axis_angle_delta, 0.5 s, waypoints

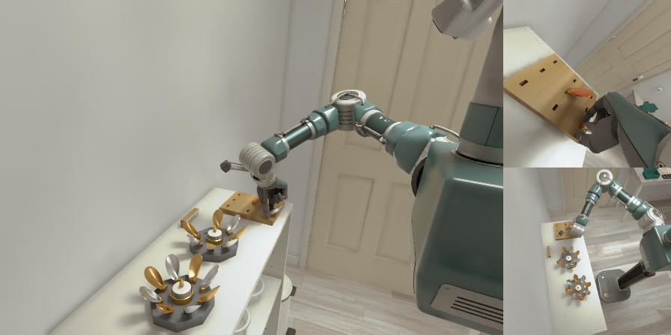R 457 -279 36, -16 -1 -99, 6 -100 0, 11, tips 16 28 124, 16 65 125, 6 44 74, -10 40 66, -21 39 59. Camera 192 500 490, 37 -86 -36, -91 -41 6

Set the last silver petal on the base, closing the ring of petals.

position: 0.0 0.0 -0.1; gripper: 0.3; thumb: -0.1 0.4 0.0; index: 0.0 -0.6 0.0; middle: 0.0 0.0 0.0; ring: 0.0 0.1 -0.1; little: 0.0 0.0 0.0
